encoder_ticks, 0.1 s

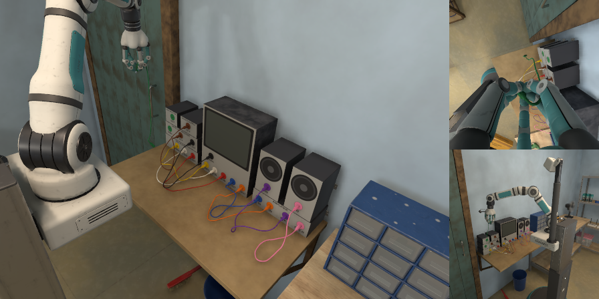R joints -42 28 77 0 68 112, 535 422 459, 10 8 -99, 34 -94 -4, 5, tips 0 -11 145, 8 -3 144, 4 7 144, -7 10 146, -20 -7 146. Torso joints 894. Base. Camera -96 -623 853, 63 55 -55, 69 -72 7
1575,2367,2920,2044,2825,3322,5,0,-11,145,8,-3,144,4,7,144,-7,10,146,-20,-7,146,894,0,0,2048

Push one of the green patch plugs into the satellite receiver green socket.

1574,2384,2920,2047,2813,3322,0,4,3,136,-8,3,132,-5,-7,132,0,-11,132,-7,1,139,894,0,0,2048
